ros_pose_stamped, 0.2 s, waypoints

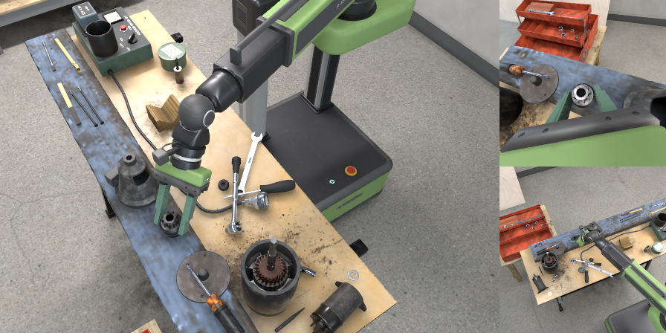R 362 -750 68, 31 -50 -81, -85 -52 0, 50. Camera 842 -859 916, -49 32 -81, 54 84 0
pose: {position: {x: 0.3625, y: -0.7500, z: 0.0685}, orientation: {x: 0.831, y: -0.464, z: 0.269, w: 0.152}}
gripper: {position: 0.0502}

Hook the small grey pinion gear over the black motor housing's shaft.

pose: {position: {x: 0.3625, y: -0.7502, z: 0.0855}, orientation: {x: 0.830, y: -0.464, z: 0.269, w: 0.152}}
gripper: {position: 0.0402}
